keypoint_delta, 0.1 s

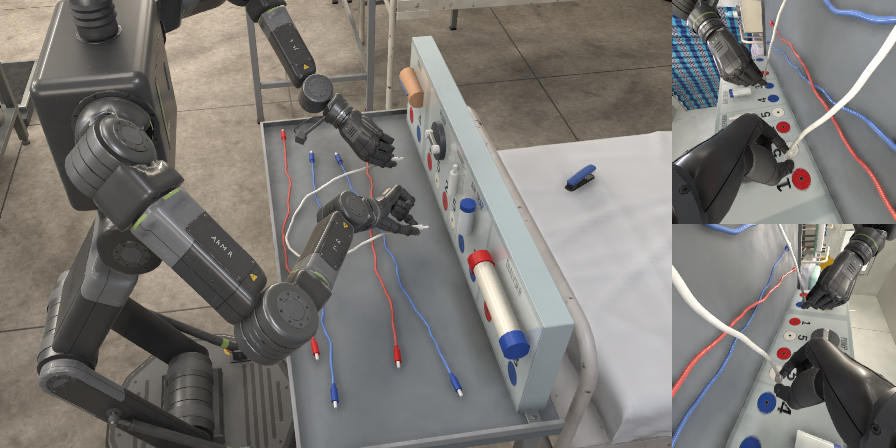R 141 976 1016, 79 62 1, -2 0 100, 1, tips 14 36 124, 16 58 125, 7 45 62, -10 43 56, -22 41 51. L 108 975 1235, 76 62 20, -26 0 97, 1, tips 14 -35 124, 16 -59 125, 7 -45 64, -10 -43 57, -22 -41 52. Base. Camera 1064, -1 69 72, 100 1 0

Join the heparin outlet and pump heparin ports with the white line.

R514510524500502521498501512t502512496i503487495m500500500r500500500l501500501 L520511480505500481500500489t501493498i501507498m500500500r500500500l501500500 B500500500
